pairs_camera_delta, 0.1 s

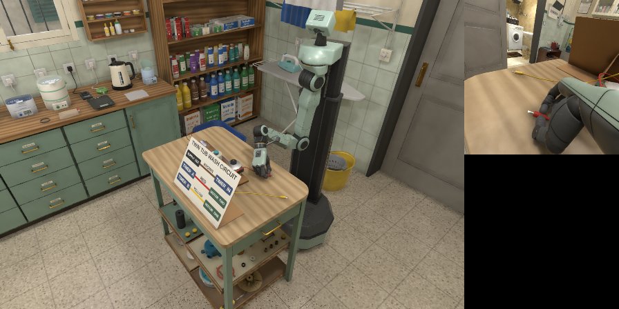R 200 125 1681, 33 87 36, -45 48 -75, 0, tips 24 41 127, 26 65 130, 8 53 78, -13 50 70. Base. Camera 1077, -1 -81 -58

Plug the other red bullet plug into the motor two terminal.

position x=+1 y=+2 z=+1 rotation rx=+0.0 ry=+0.1 rz=-0.1 thumb thumb_x=+1 thumb_y=+17 thumb_z=-9 index index_x=+2 index_y=-16 index_z=-10 middle middle_x=+0 middle_y=+1 middle_z=-1 ring ring_x=+0 ring_y=+1 ring_z=-2 | base forward=+0 left=+0 turn_left=+0.0
